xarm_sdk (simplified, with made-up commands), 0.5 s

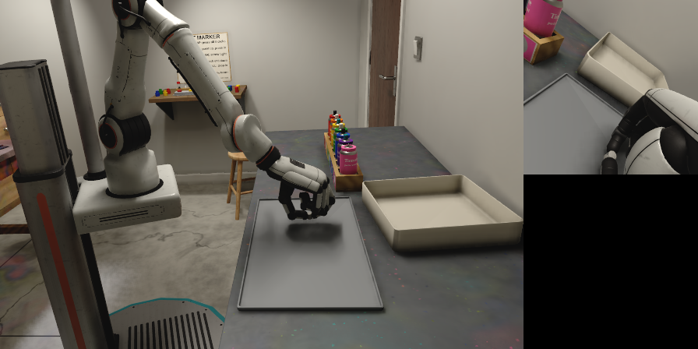R 495 -345 16, 9 -3 -100, 94 -32 10, 0, tips 25 51 154, 26 81 157, 9 62 94, -14 58 84, -30 58 76. Base. Camera 142 -1244 517, 23 90 -36, 96 -27 -6
arm.set_servo_cartesian([494.8, -344.6, 15.7, 174.5, -0.1, 71.3])
arm.set_gripper_position(0)
arm.move_thumb(24.8, 51.2, 153.9)
arm.move_index(26.3, 80.5, 156.6)
arm.move_middle(8.9, 62.0, 94.3)
arm.move_ring(-13.7, 57.7, 83.9)
arm.move_little(-30.4, 57.9, 75.6)
base.move(0.0, 0.0, 0.0)

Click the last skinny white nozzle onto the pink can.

arm.set_servo_cartesian([553.6, -290.0, 81.6, 174.7, -0.2, 71.4])
arm.move_thumb(25.6, 57.3, 151.7)
arm.move_index(27.0, 75.1, 153.4)
arm.move_middle(8.9, 62.5, 90.1)
arm.move_ring(-14.8, 59.4, 80.4)
arm.move_little(-30.4, 59.1, 72.6)
base.move(0.0, -0.2, 0.0)
